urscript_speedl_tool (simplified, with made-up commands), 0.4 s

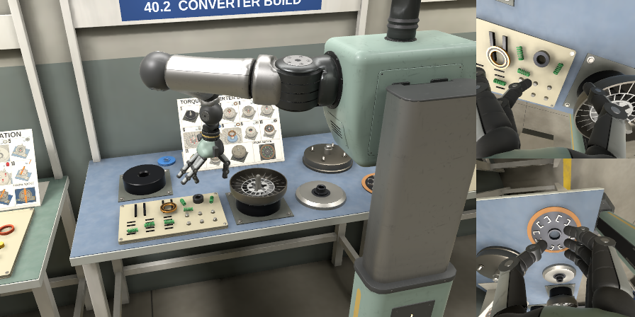R 607 705 1364, -13 99 -6, 22 -3 -98, 27, tips 0 -23 145, 23 22 146, 0 21 146, -23 22 146. L -114 728 1252, -7 100 -3, 91 8 41, 85, tips 0 56 145, 23 -103 129, 0 -47 147, -23 -102 130. Base. Camera 827, -1 47 88, 100 2 0

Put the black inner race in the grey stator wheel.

right: speedl(in_tool([-0.001, 0.000, 0.000, 0.00, 0.00, 0.00]), a=5)
right: rq_move(200)
right: set_thumb([0.000, 0.000, 0.000])
right: set_index([0.000, 0.000, 0.000])
right: set_middle([0.000, 0.000, 0.000])
right: set_ring([0.000, 0.000, 0.000])
left: speedl(in_tool([0.047, -0.082, 0.073, 0.04, -0.03, -0.12]), a=5)
left: rq_move(138)
left: set_thumb([0.000, -0.024, -0.010])
left: set_index([0.000, 0.000, 0.000])
left: set_middle([0.000, 0.025, -0.032])
left: set_ring([0.000, 0.000, 0.000])
set_base([0.000, 0.000, 0.000])
